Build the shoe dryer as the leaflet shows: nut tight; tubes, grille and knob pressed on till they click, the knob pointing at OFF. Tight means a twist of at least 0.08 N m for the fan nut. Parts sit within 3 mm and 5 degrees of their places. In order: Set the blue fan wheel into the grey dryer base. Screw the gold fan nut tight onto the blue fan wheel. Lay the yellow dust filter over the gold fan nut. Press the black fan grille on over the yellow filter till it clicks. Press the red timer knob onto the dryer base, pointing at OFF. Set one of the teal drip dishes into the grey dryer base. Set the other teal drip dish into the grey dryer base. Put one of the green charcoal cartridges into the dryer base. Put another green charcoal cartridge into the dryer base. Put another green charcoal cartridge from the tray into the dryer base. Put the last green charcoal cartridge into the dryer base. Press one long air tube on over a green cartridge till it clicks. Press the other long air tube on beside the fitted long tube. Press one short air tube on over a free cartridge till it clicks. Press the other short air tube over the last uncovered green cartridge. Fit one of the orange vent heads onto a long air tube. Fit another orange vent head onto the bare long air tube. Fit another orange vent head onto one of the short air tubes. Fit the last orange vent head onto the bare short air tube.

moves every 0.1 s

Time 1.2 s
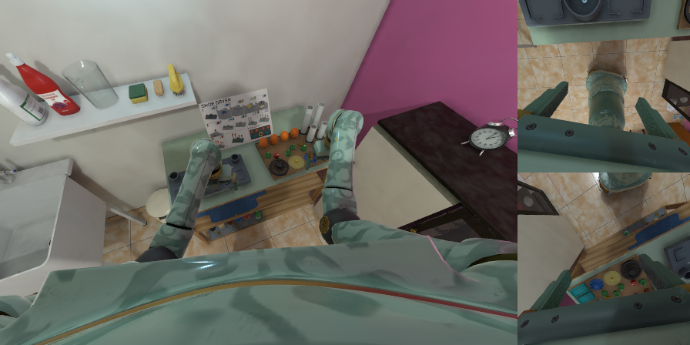C558 R565649346501600500400501492110e550608277 L465657327500600500600500507110e448613258 E495558

hold
R503503495500499499500
R507508489500499497500
R514515479500497495500
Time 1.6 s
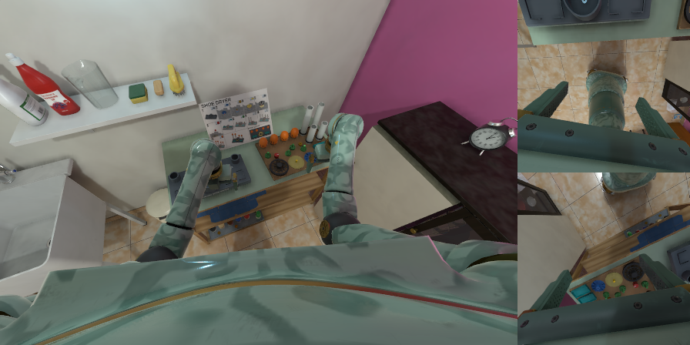C558 R567651343503600500400503491110e550609275 L465657327500600500600500508110e448613258 E495558

R520522469500496492500e510516467 L500499499
R525526461500495490500e516518457
R527526457500495489500e516516453
R528525456500494490500e514512451
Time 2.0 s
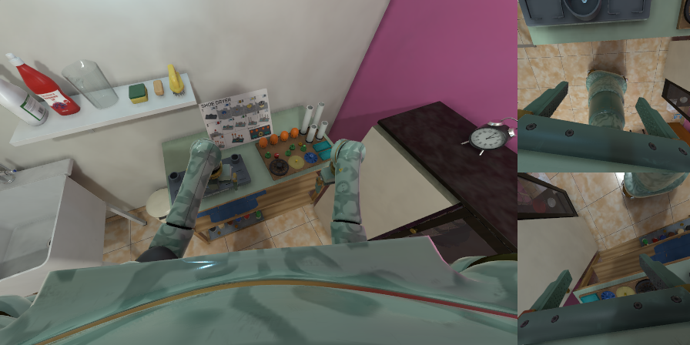C558 R577662327517598501403517484110e554615259 L465657327500600500600500508110e448613258 E495558

R528523455500493489500e510509451
R527522454498493489500e507505452
R526522453497493489500e506502455
R525523453496492490500e507499457
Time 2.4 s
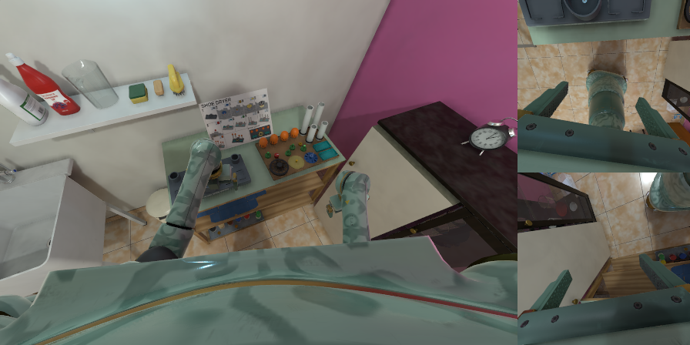C558 R588671308532595501409531473110e558618239 L465657327500600500600500508110e448613258 E495558

R525524453494491490500e507497459
R523525453493490491500e508495463
R521526454492490492500e509493465
R520526453492490493500e509492468
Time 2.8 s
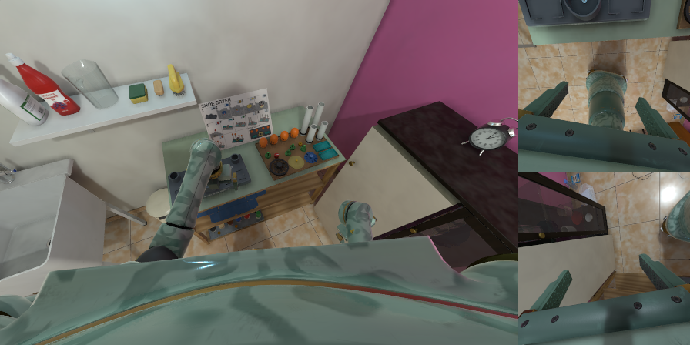C558 R596680291542591497417537459110e561616223 L465657327500600500600500508110e448613258 E495558

R519526452492489493500e509491469
R517526451491489494500e509491471
R515525452491489496500e509490475
R513526452490490498500e508491478
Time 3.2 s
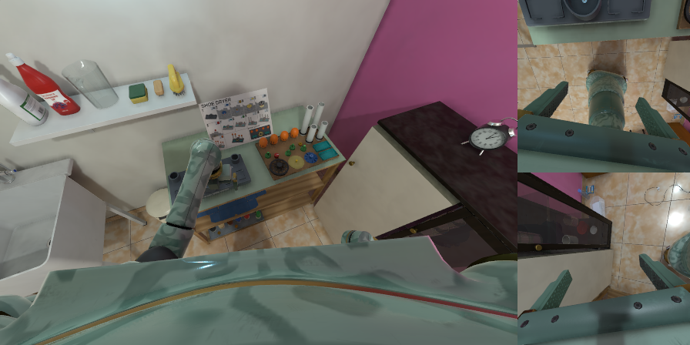C558 R604693268551586493429537440110e565612211 L465657327500600500600500508110e448613258 E495558

R511528452490490499500e508492483
R508530452489490500500e508493486
R506530451489491501500e508494490
R505529451489492502500e507495492
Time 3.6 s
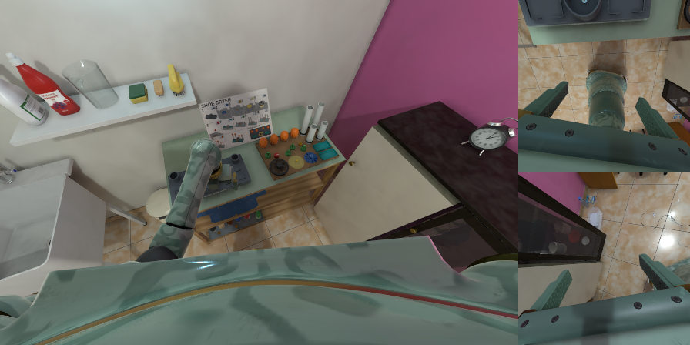C558 R608705248552584487439526425110e568609205 L465657327500600500600500508110e448613258 E495558

R504527449490492503500e507495493
R503525449490492504500e506496494
R502523448490493504500e506497495
R500521447489493505500e506498496
